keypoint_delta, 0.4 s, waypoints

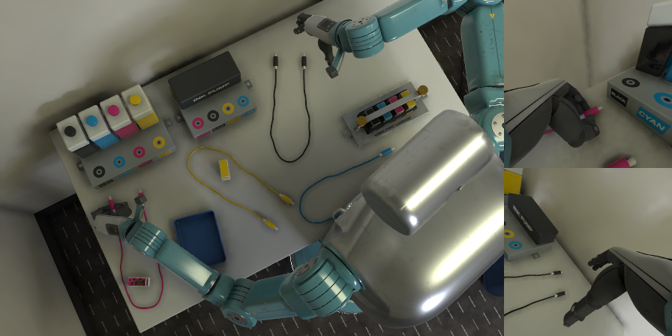R 149 1215 534, 0 100 0, -66 0 75, 96, tips 15 -12 123, 21 106 124, 4 106 125. L -380 1409 161, -13 82 56, 97 0 22, 3, tips 18 -33 105, 19 -58 107, 6 -43 74. Base. Camera 1407, 0 98 18, 100 0 0

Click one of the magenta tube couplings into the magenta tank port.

Rt500500500 L500500500496501499504501501t502481491i503517490m500500495 B500500500
